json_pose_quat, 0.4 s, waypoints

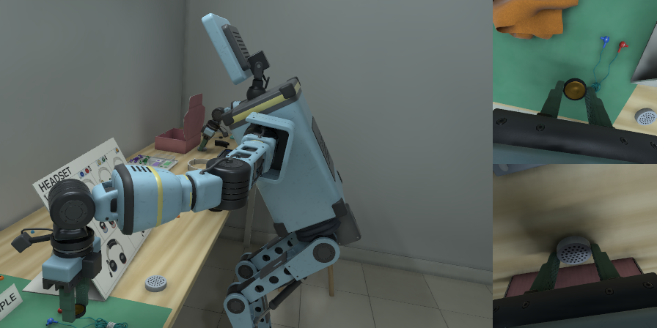R 486 -605 20, 38 2 -92, -5 100 0, 51. L 315 802 89, 0 0 -100, 5 -100 0, 35. Base. Camera -54 1342 586, 14 -94 -30, -98 -18 10
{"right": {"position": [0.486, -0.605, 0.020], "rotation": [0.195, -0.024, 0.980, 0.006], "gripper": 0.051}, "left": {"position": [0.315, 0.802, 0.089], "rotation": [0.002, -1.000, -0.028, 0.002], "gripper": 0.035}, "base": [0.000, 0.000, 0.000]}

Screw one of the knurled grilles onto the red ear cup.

{"right": {"position": [0.454, -0.606, 0.023], "gripper": 0.041}, "left": {"position": [0.315, 0.803, 0.089], "gripper": 0.031}}
